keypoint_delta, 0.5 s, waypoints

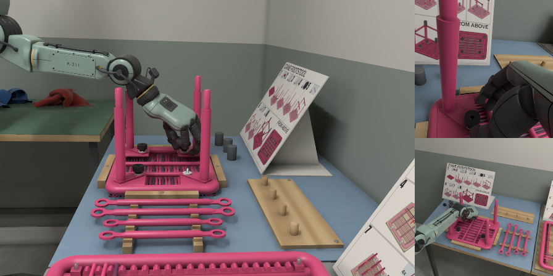R -48 317 1065, 17 93 33, 89 1 -46, 37, tips 18 26 149, 31 82 150, 8 82 150, -13 49 80. Base. Camera 372, 1 27 96, 100 -3 0

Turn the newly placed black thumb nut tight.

R526499513508501497493501505t505505499m500501500r500500500 B500500500
